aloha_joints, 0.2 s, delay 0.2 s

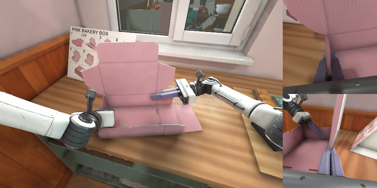R joints 61 33 -68 47 -28 77 -99, 580 -102 63, 1 99 -17, 100 -2 -3, 3. L joints 107 26 -132 122 -153 69 -59, 542 120 33, 80 -2 -61, -2 -100 0, 9. Torso joints 298. Base. Camera 151 -7 456, 75 -7 -66, -9 -100 0
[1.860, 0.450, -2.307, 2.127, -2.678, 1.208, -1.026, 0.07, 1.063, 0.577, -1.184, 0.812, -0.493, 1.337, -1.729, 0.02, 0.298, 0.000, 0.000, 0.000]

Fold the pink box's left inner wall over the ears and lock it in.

[1.771, 0.413, -2.338, 2.104, -2.835, 1.303, -0.931, 0.03, 1.065, 0.561, -1.191, 0.782, -0.500, 1.357, -1.733, 0.00, 0.297, 0.000, 0.000, 0.000]
